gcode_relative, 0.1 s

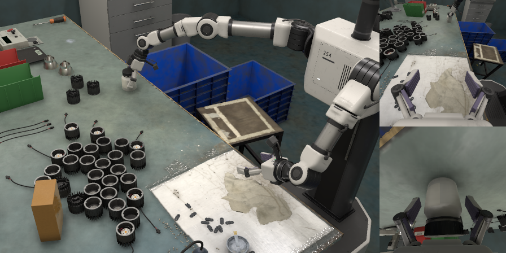R 567 -811 36, 39 -15 -91, 39 92 2, 94. L 619 60 184, 2 -91 -42, -100 -2 0, 96. Camera 1404 721 1060, -50 -63 -59, -80 60 4

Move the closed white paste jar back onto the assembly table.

T1 G91 G1 X-1.2 Y0.6 Z1.4 A-0.4 B0.0 C0.0 S93.9
